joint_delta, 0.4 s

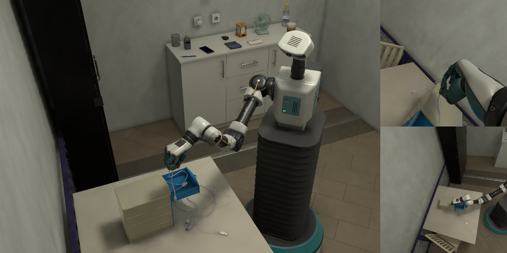R joints 57 8 80 -14 -73 15, 702 -358 372, 42 -19 -89, 82 -35 46, 0, tips 17 42 107, 19 53 108, 7 44 68, -10 41 60, -21 40 54. Torso joints 319. Camera 1717 260 1415, -73 -37 -57, -42 90 -5

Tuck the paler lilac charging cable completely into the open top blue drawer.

R445651648814395394500t501504498i501497498m500500499r500500499l500500499
